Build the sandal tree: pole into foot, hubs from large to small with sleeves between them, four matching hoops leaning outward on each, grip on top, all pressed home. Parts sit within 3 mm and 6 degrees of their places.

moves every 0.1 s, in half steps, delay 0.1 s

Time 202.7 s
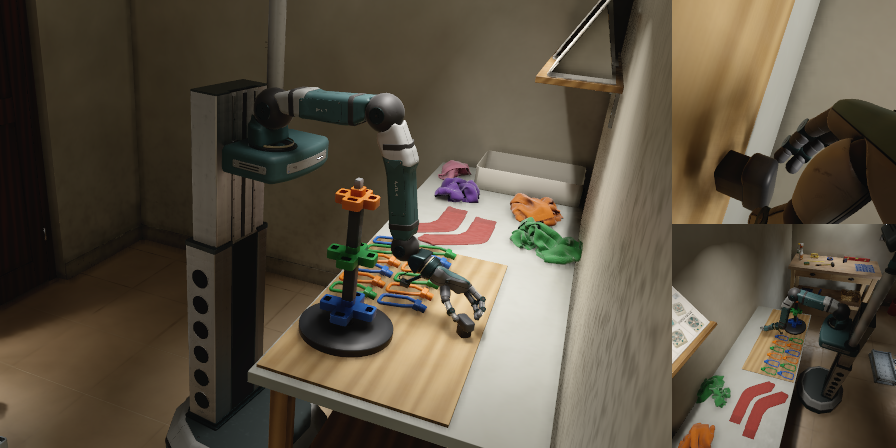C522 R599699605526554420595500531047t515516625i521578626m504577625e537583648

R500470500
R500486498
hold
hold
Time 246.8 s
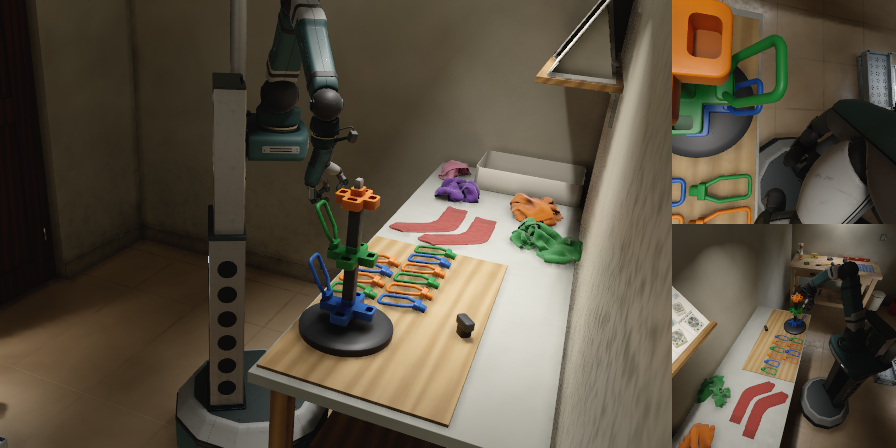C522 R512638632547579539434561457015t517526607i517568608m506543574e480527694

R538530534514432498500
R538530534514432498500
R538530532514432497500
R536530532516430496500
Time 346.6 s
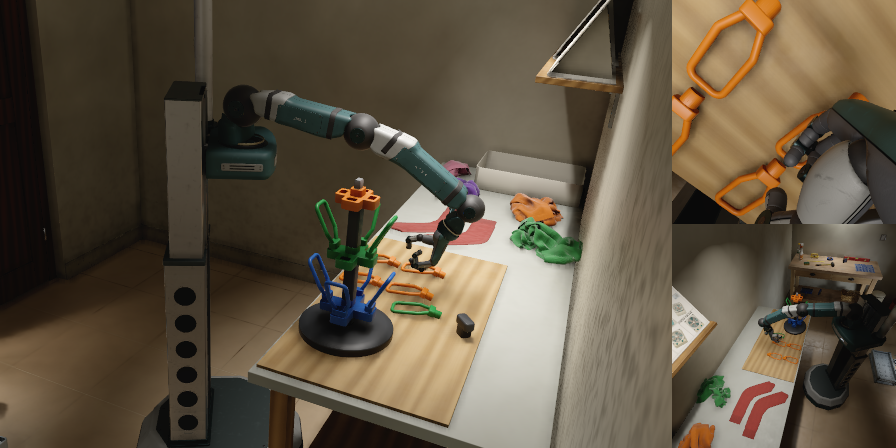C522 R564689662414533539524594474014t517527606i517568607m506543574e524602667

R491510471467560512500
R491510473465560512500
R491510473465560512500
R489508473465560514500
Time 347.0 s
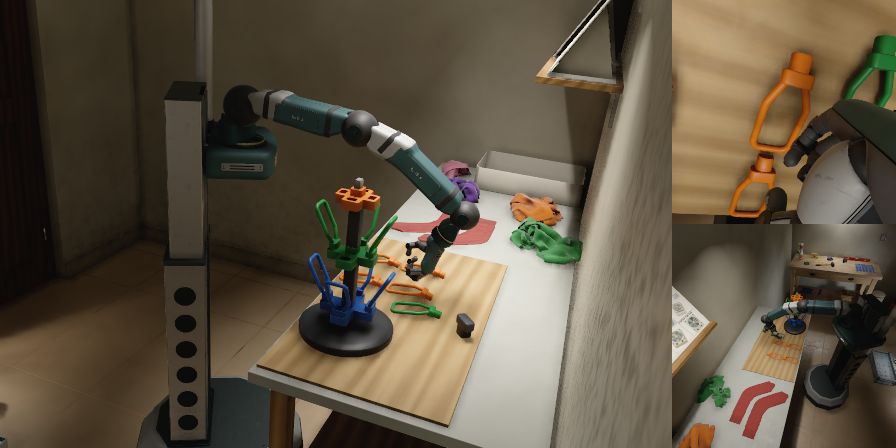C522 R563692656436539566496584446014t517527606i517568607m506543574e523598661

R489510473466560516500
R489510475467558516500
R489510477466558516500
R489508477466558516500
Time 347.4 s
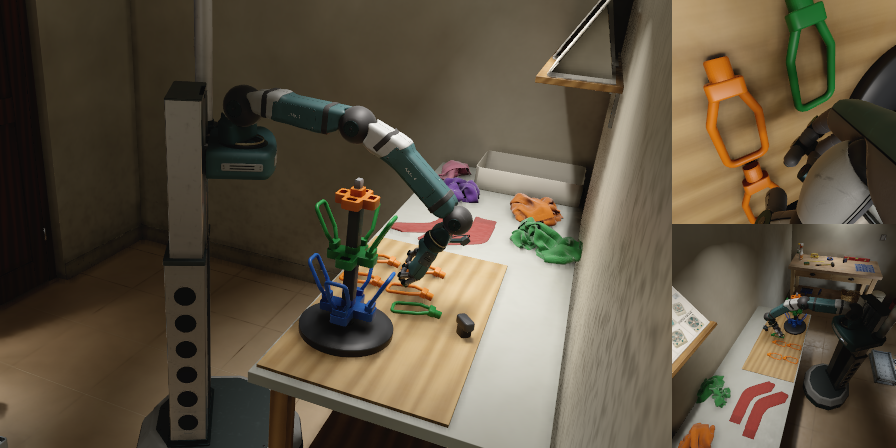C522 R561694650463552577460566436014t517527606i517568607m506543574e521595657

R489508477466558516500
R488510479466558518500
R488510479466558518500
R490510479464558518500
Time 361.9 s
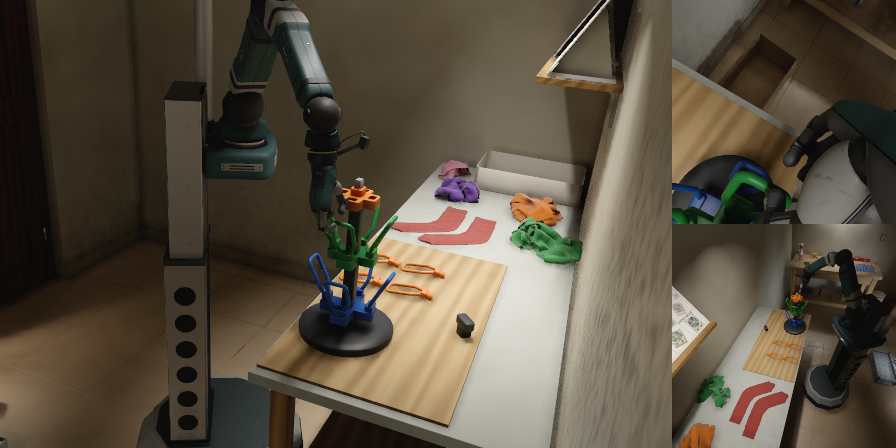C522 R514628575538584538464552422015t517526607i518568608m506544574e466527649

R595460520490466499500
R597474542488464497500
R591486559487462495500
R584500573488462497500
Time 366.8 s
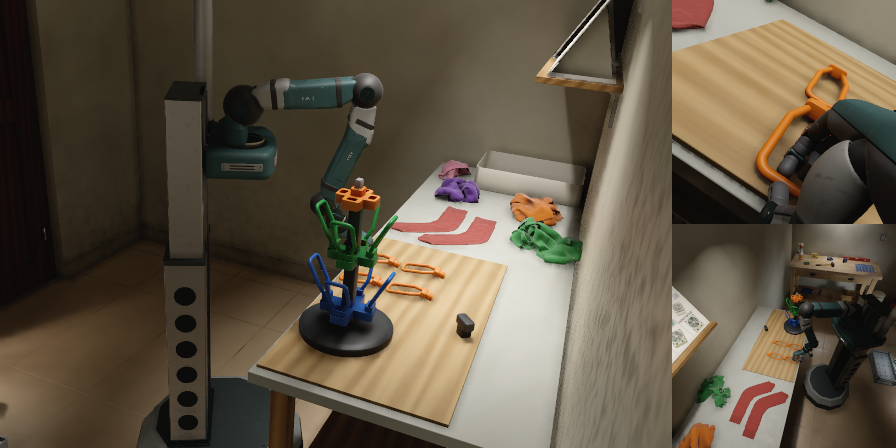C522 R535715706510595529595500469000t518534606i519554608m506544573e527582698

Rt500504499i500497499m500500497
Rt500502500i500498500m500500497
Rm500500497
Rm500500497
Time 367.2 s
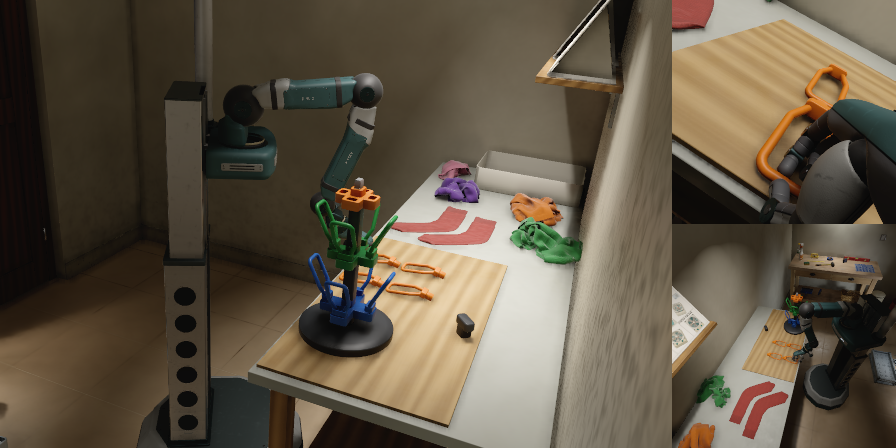C522 R535715706510595530595500469000t518534606i519554608m506544569e527581698

R500498500500500502500t500501499
R500486500501502510500
R500470500502502518500
R504454500499502528500m500500501
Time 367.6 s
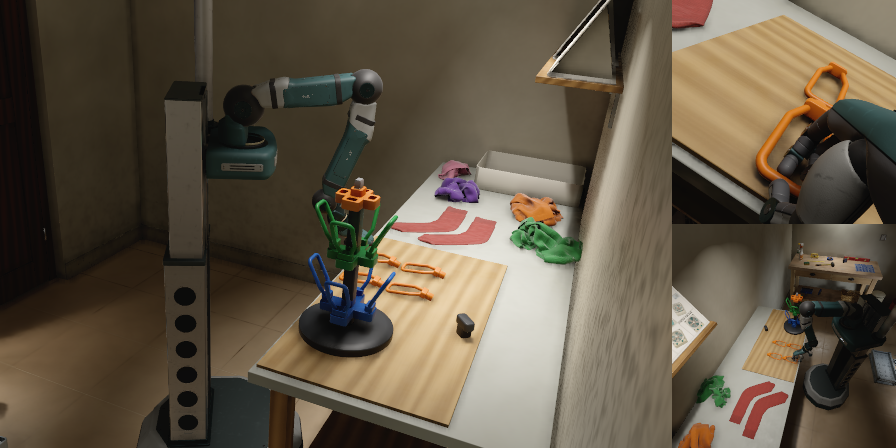C522 R535712706504595530594507468000t518535606i519555608m507544567e525575698

R510442497498500536500
R517438494496500541500
R523440491497500543500
R529444489497502545500t500501499i501497498m500500499
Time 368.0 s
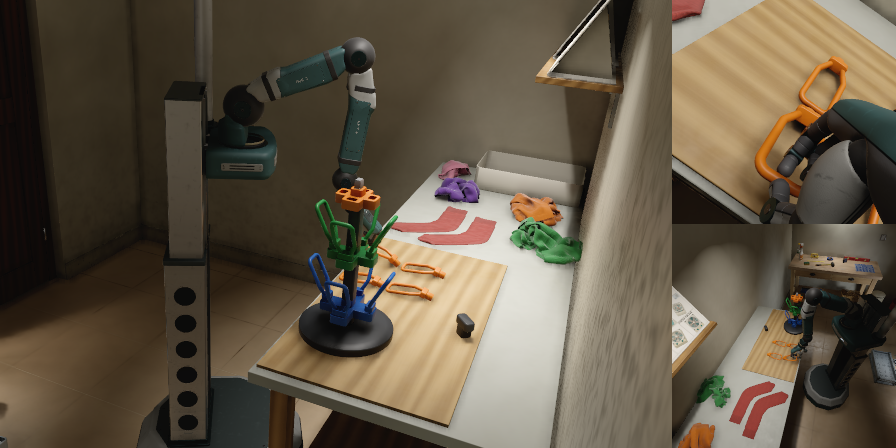C522 R537699705476593528589533467000t518535606i519555608m507544568e517554696

R537448486497504543500t500503499i501495498
R542452483498504540500m500501498
R546456481498504534500
R540466484498502522500i500496497
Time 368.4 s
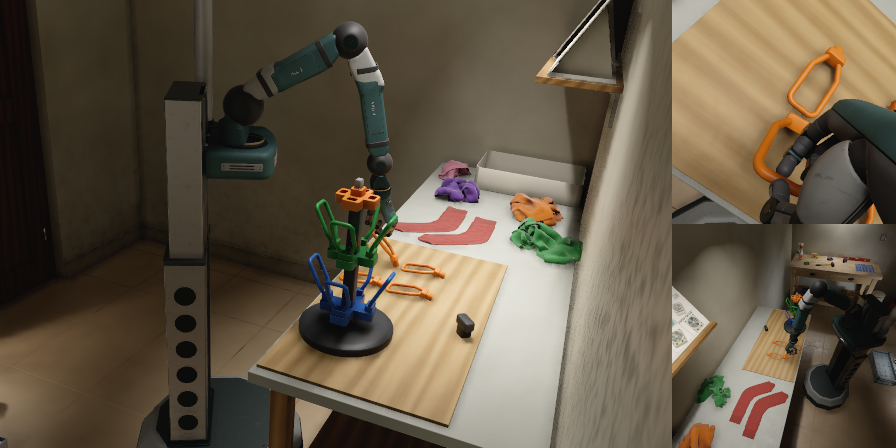C522 R545688702451583528574556464000t518535606i519554609m507544566e513548694

R531478487499502512500t500502499
R517488492m500499501
hold
hold
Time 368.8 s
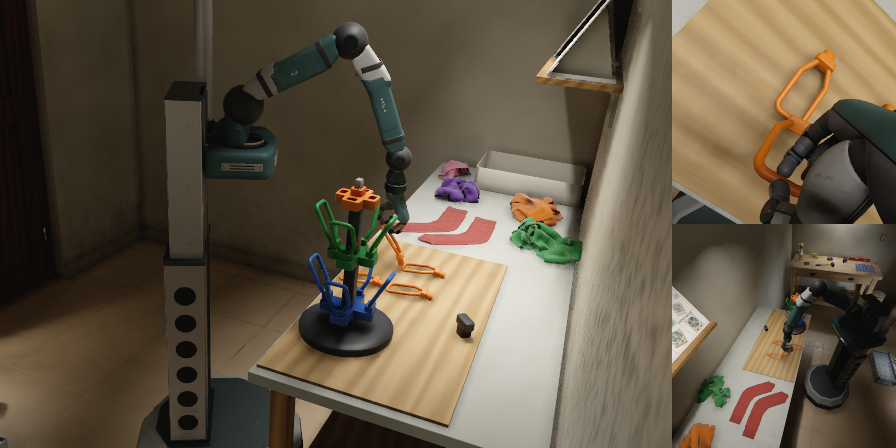C522 R549685700447580528571560463000t518535606i519554609m507544567e513548692

hold
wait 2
R500498500m500500501
R500482498i501496497
R501460494500504500500m500501500
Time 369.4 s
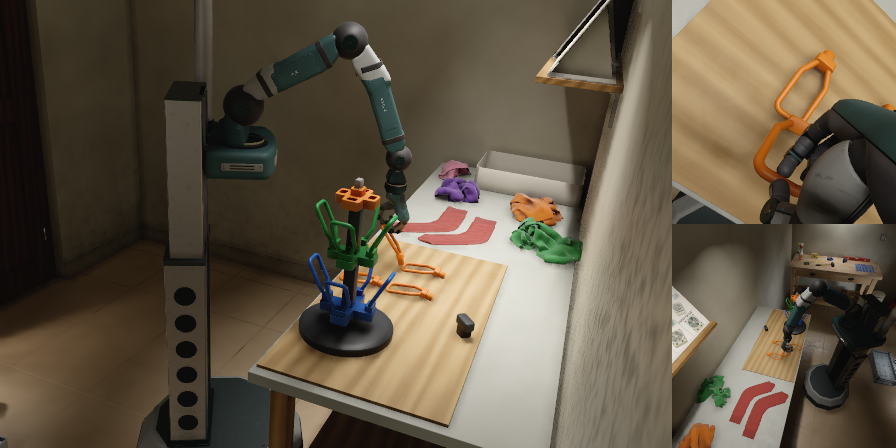C522 R549684700447580528571560463000t518535606i519554609m507544568e512547692

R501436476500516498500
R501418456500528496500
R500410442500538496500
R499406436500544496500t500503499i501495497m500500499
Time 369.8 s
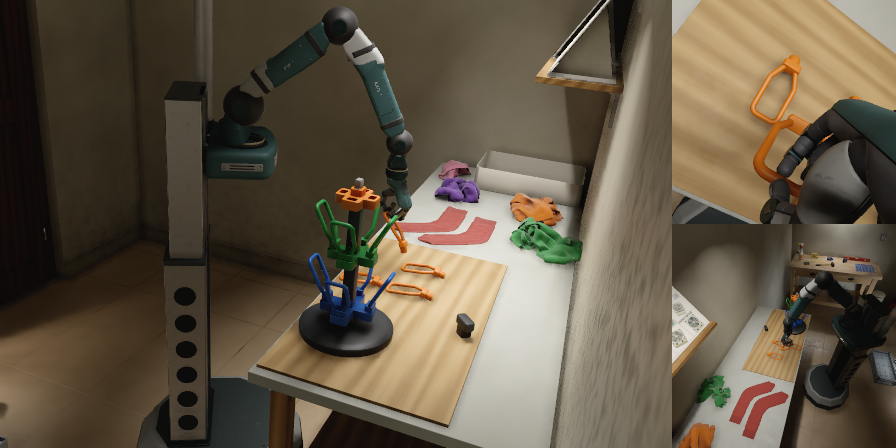C522 R550667692456581538564558450000t518535606i519554608m507544567e502535687

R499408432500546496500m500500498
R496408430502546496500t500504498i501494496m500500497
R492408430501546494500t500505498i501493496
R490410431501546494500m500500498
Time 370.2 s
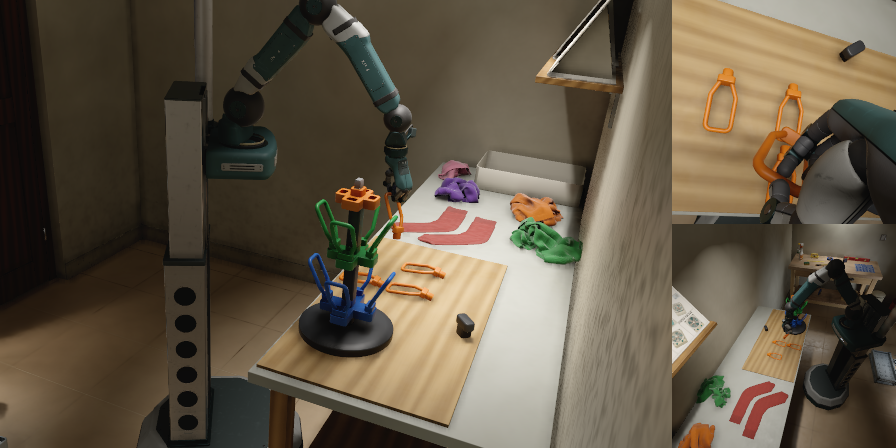C522 R550647677475583551545556430000t518535606i519554608m507544564e486524682

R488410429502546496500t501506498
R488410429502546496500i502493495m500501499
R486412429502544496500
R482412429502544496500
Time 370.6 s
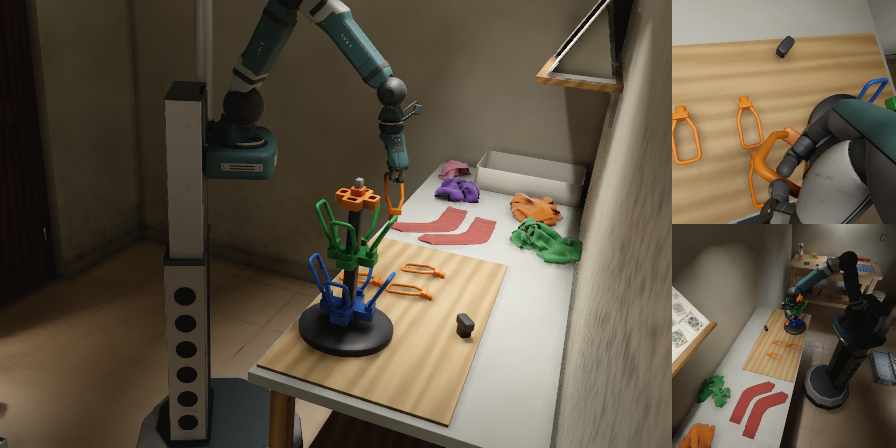C522 R548627662498583556520555419000t518535607i520554608m507545563e472517681

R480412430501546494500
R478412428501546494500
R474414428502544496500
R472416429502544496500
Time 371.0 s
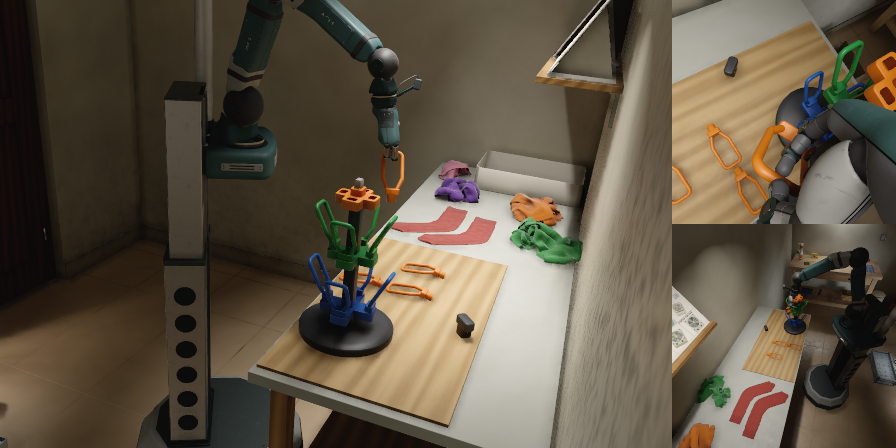C522 R544608647521582554494556417000t518535607i520554608m507545563e460513682

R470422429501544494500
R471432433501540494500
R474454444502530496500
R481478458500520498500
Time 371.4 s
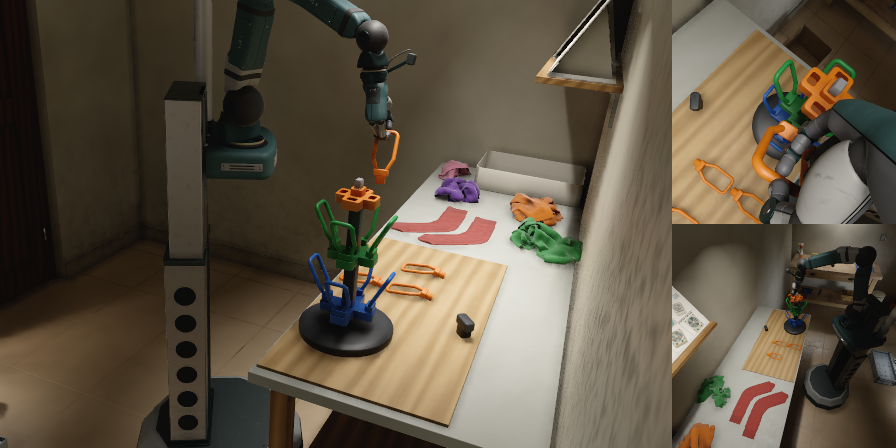C522 R538593633539580545472557423000t518535607i520554608m507545563e454512684

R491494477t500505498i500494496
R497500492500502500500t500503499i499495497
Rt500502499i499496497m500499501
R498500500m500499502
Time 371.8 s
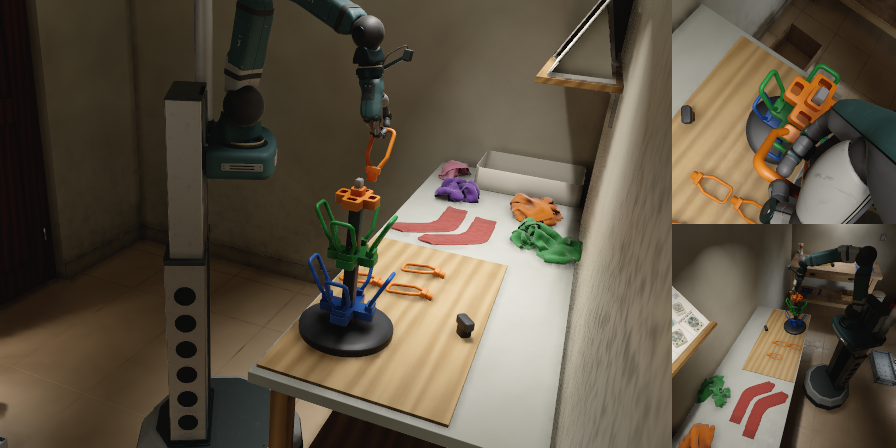C522 R537592630541580544469557424000t518534607i519554608m507545563e454512684

Rm500499503
Ri501496498
R497502488500502502500
R490504467500504502500
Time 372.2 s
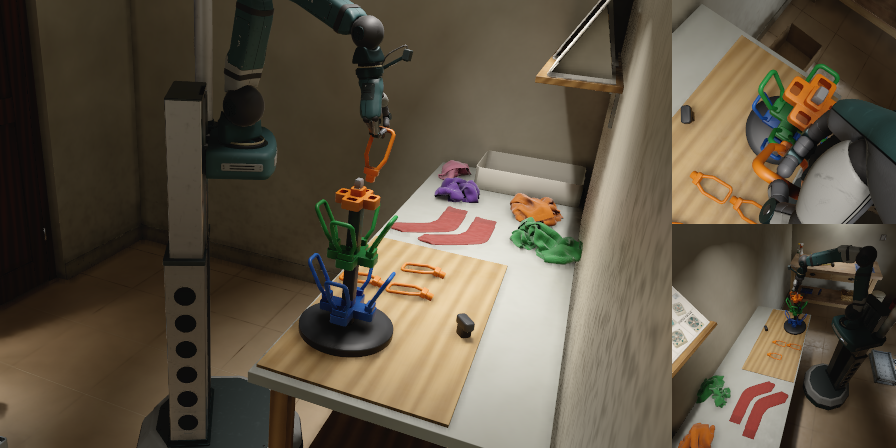C522 R537592629541580544468557424000t518534607i519554608m507544566e454512683

R487504457498504500500
R488504461498504500500
R491502475
R497500490500502500500
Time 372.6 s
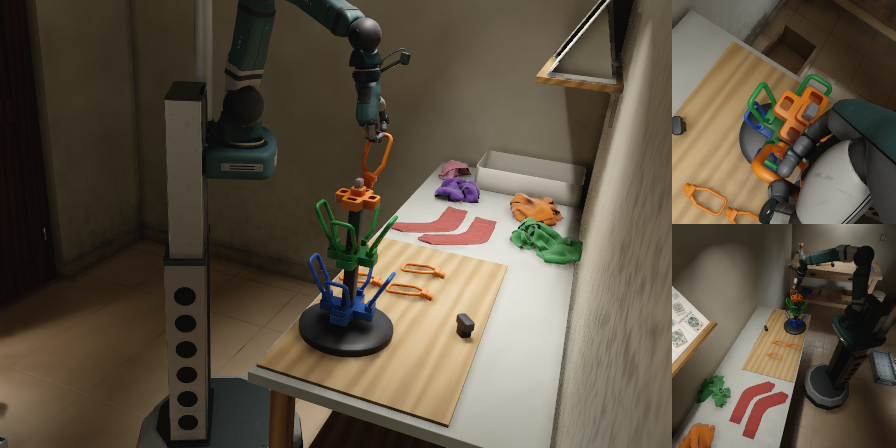C522 R535593621542581542466557425000t518534607i519554608m507544566e456513680

R498500496
R498500498
hold
R500494498
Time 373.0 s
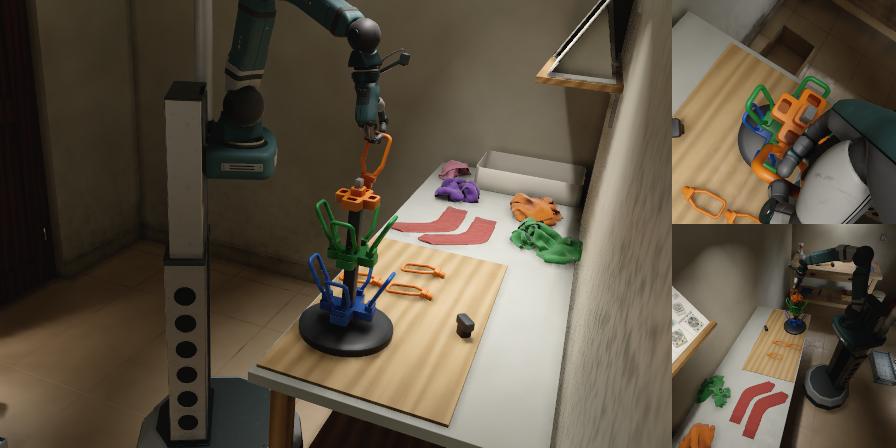C522 R534593621542581542466557425000t518534607i519554608m507544566e455513680

R500484496
R497482488500502500500
R493490475500504500500
R493498469500504500500
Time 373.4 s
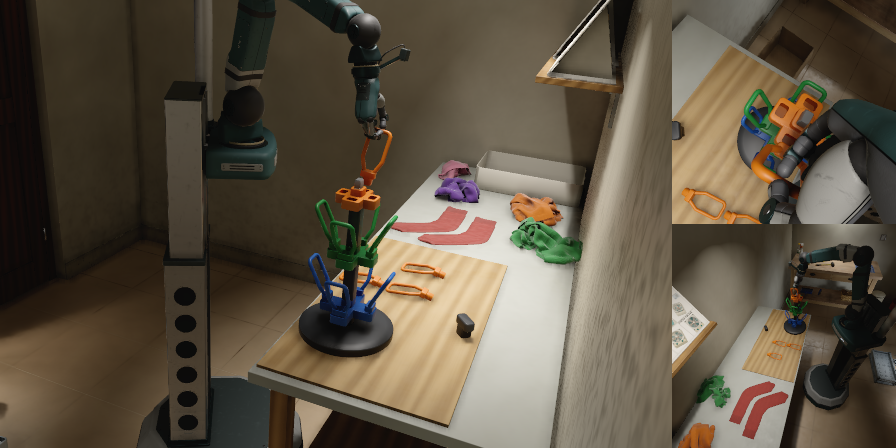C522 R534591618543581541465557426000t518534607i519554608m507544566e456513680

R493500471500504500500
R494500481
hold
R498500498
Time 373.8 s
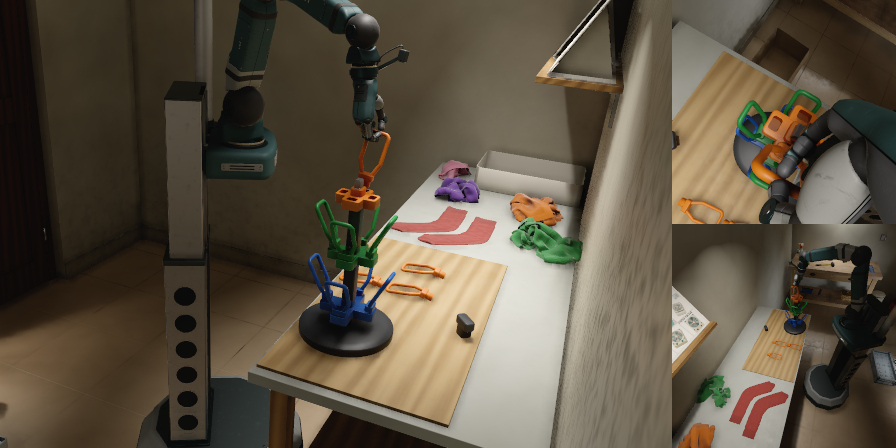C522 R533591614543581540463556426000t518534607i519554608m507544566e457513678

hold
hold
R500504500
R502508502500502500500
R502508502
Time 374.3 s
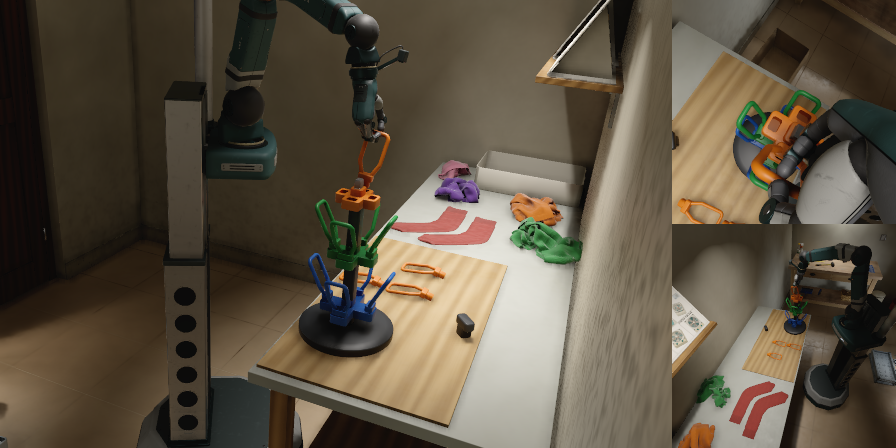C522 R533591614543581540463556426000t518534607i519554608m507544566e457513678

R500508500
R500508500
R500508500
R500510500
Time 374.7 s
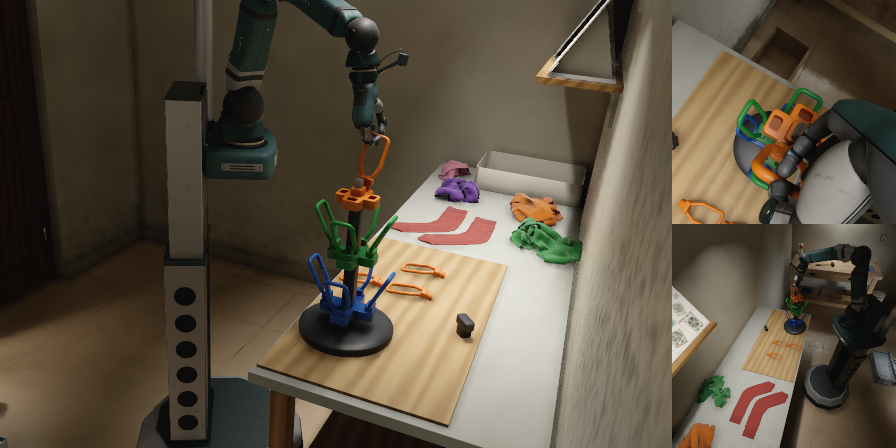C522 R533593614544581540463557426000t518534607i519554608m507544566e457514677

R500508500
R500504500
hold
hold
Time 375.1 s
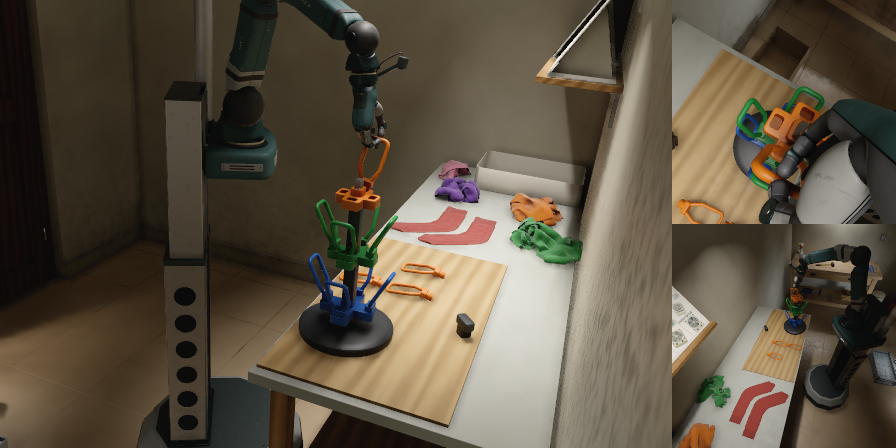C522 R533595614544581540463557427000t518534607i519554608m507544566e457514677

R493504509
R486508518500498500500
R484514518
R489520513i500497498m500500501
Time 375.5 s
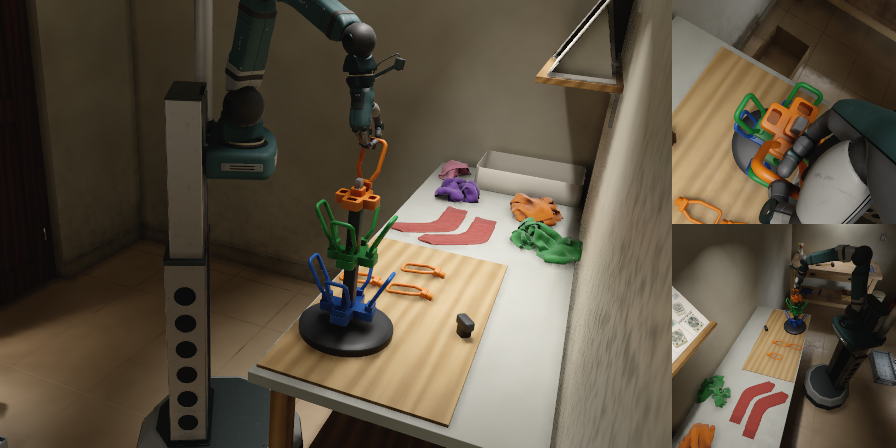C522 R531596617543581540463556426000t518534607i519554608m507544566e455513679

R497514506
hold
Rm500500501
hold
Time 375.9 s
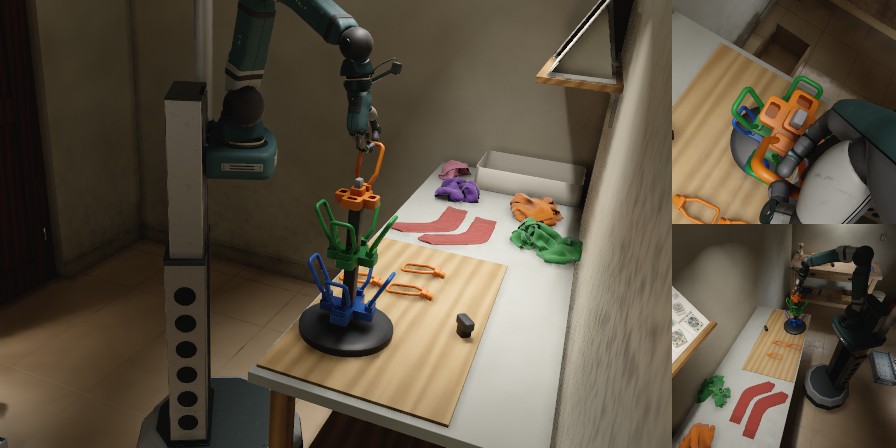C522 R530598618543581540463556426000t517534607i519554608m507544567e455513680

Rt500502499
Rt500501500i500499500
Rt500499500i500501500m500500499
Rt500496501i499503500
Rt500494501i499506500
Rt499489500i498513499m500500502
Rt500493500m500501504
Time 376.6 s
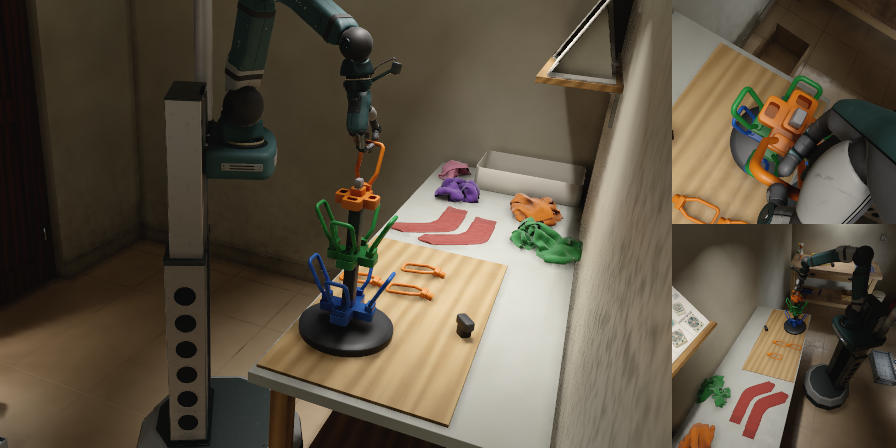C522 R530598618543581540463557426008t517529608i518559608m507544566e455513680

Rt500499499m500500506
Ri500502500m499499505
hold
R498498498m500500502
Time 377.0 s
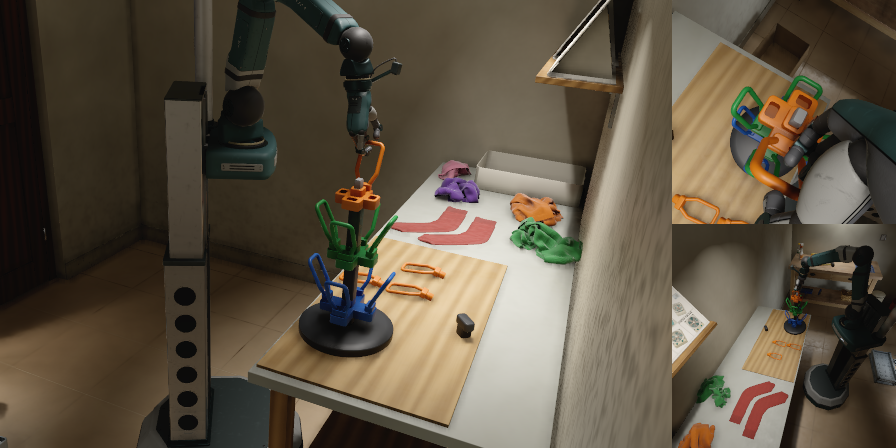C522 R530598618543581540463557426015t517525607i517568607m506543573e455513680

R493482495500502500500
R487464491500504500500
R478450502498500500500
R470452519498494498500
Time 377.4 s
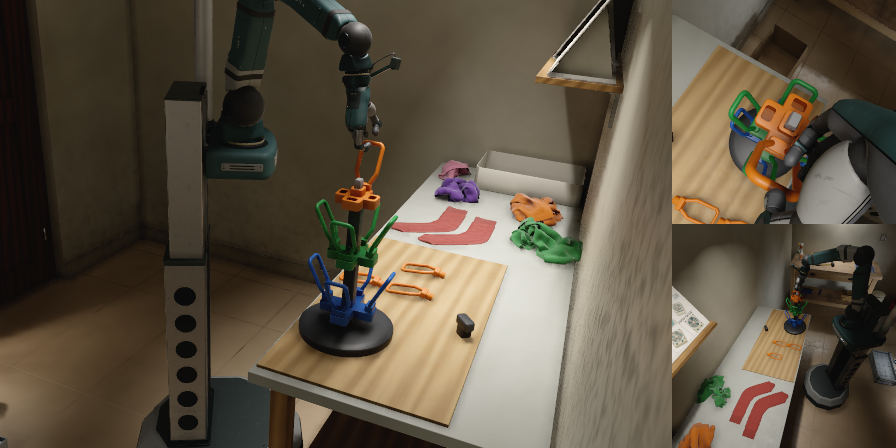C522 R528593617544581540462556427015t517526607i517568608m506544574e452512682

R456488541496486500500
R446536558494478501500
R454568561494470503500
R468584556494464505500
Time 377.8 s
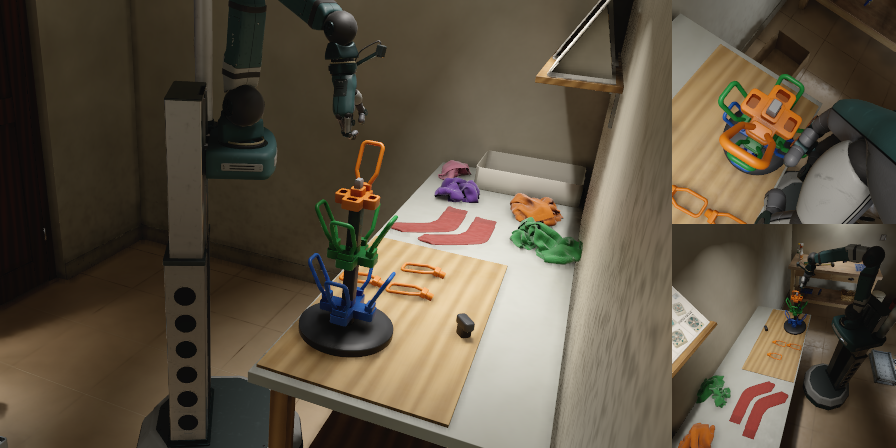C522 R518594626539582542472553420015t517526607i517568608m506544574e443511691

R483594548494462505500
R493598545494462505500
R501600542494462505500
R506600540494462503500
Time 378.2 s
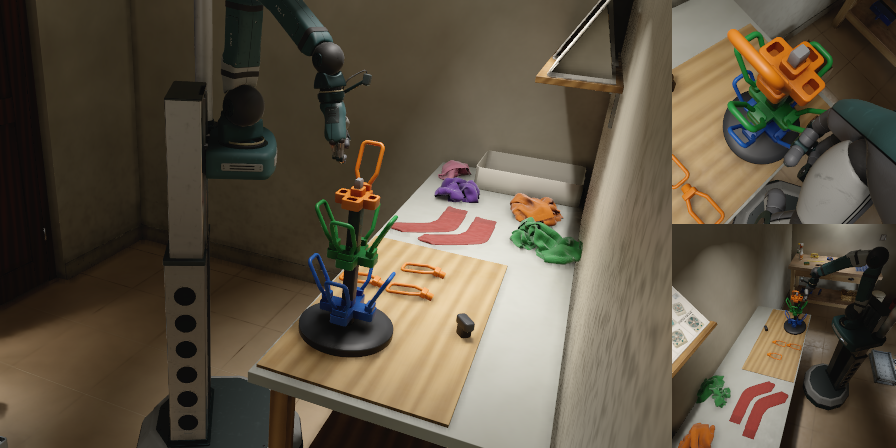C522 R514615637523585547495550413015t517526607i517568608m506544574e446511689

R512602539494460503500
R516602536492460501500
R518602536492460499500
R518602538490460499500
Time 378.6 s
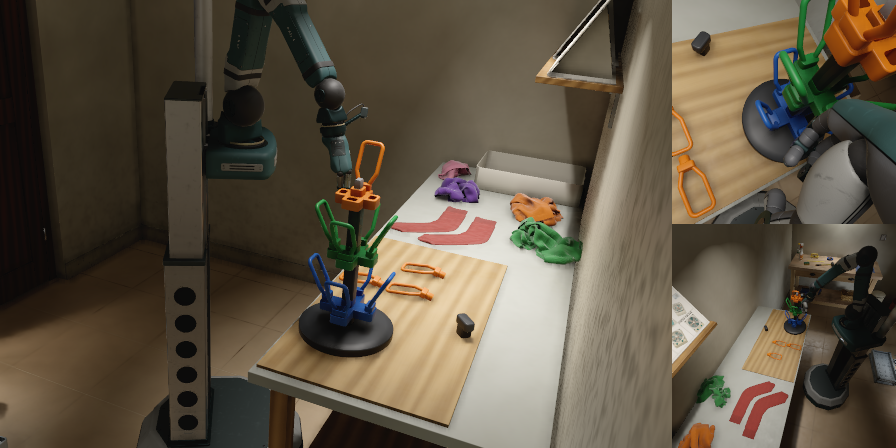C522 R516638646507588548521545413015t517526607i517568608m506544574e459513680

R520602538490460497500
R520602538487460495500
R518602538487462493500
R516602540485462492500
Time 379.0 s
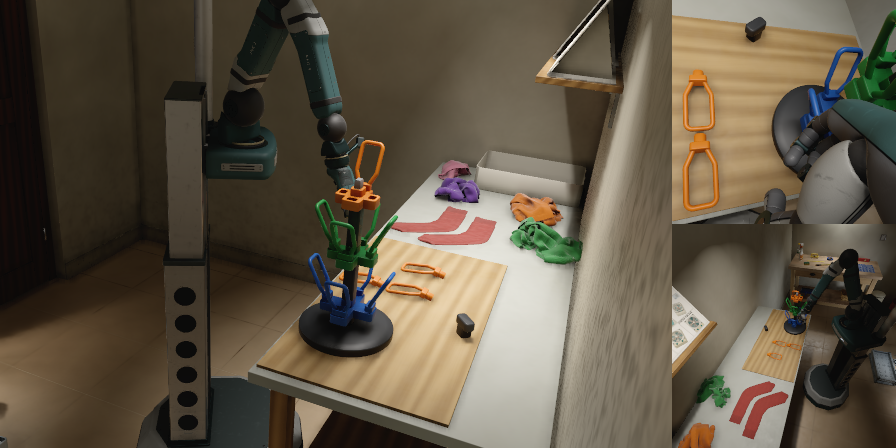C522 R520660653495591541548538421015t517526607i517568608m506544574e479522670

R517602542485460490500
R515602543483462488500
R511602543482462484500
R505600544480464482500
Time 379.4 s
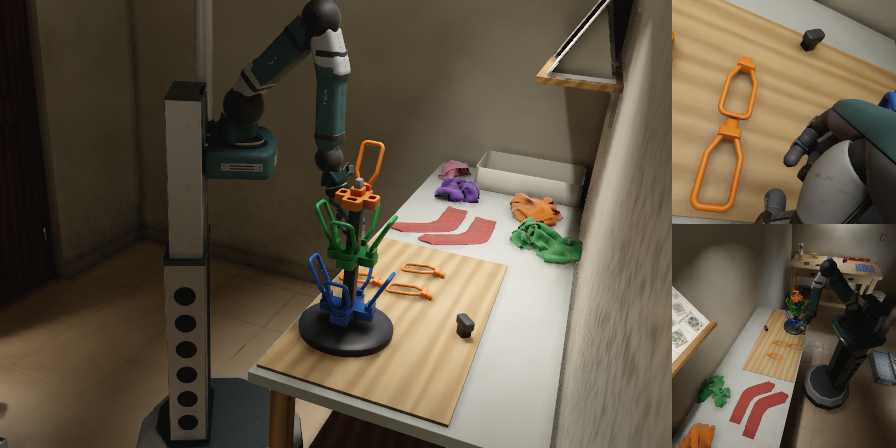C522 R522683662492596527572525435015t517526607i517568608m506544574e502541665

R499598542480466478500
R494594539480470478500
R493576529486478481500
R494554517491488487500
